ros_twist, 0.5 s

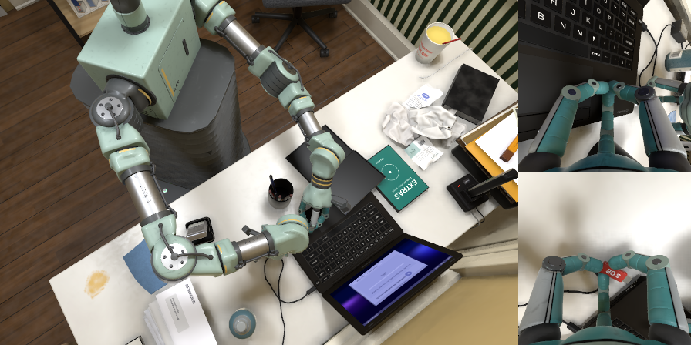R 468 -368 17, -24 -12 -96, 49 84 -22, 13, tips 0 -12 131, 14 7 133, -14 6 132. L 581 -262 26, 9 -70 -71, 8 -71 70, 2, tips 0 13 147, 7 3 142, -6 3 142. Base. Camera 490 -482 1065, -10 31 -95, 95 30 -1

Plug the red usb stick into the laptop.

right_twist: {linear: {x: 0.000, y: 0.000, z: 0.000}, angular: {x: 0.00, y: 0.00, z: 0.00}}
right_gripper: {position: 0.001}
right_thumb: {thumb_x: 0.000, thumb_y: 0.000, thumb_z: 0.000}
right_index: {index_x: 0.000, index_y: 0.000, index_z: 0.000}
right_middle: {middle_x: 0.000, middle_y: 0.000, middle_z: 0.000}
left_twist: {linear: {x: 0.000, y: 0.000, z: 0.000}, angular: {x: 0.00, y: 0.00, z: 0.00}}
left_gripper: {position: 0.001}
left_thumb: {thumb_x: 0.000, thumb_y: 0.000, thumb_z: 0.000}
left_index: {index_x: 0.000, index_y: 0.000, index_z: 0.000}
left_middle: {middle_x: 0.000, middle_y: 0.000, middle_z: 0.000}
cmd_vel: {linear: {x: 0.000, y: 0.000}, angular: {z: 0.000}}
